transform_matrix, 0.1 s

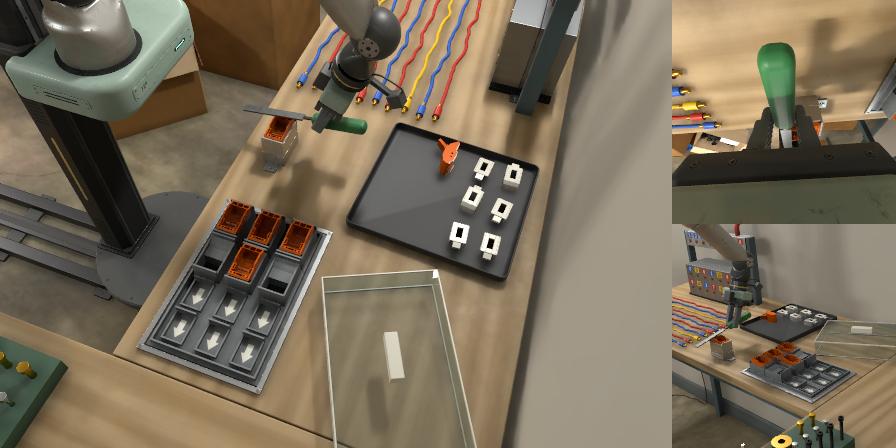R 506 -1 91, -38 0 -92, -1 -100 0, 26. Base. Camera 774 -690 814, -19 54 -82, 94 35 2
matrix: 0.924 -0.005 -0.382 0.506 -0.005 -1.000 0.002 -0.001 -0.382 0.000 -0.924 0.091; gripper: 0.026
base: 0.000 0.000 0.000

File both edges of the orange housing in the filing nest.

matrix: 0.921 0.007 -0.388 0.529 0.005 -1.000 -0.007 -0.002 -0.388 0.004 -0.921 0.090; gripper: 0.019
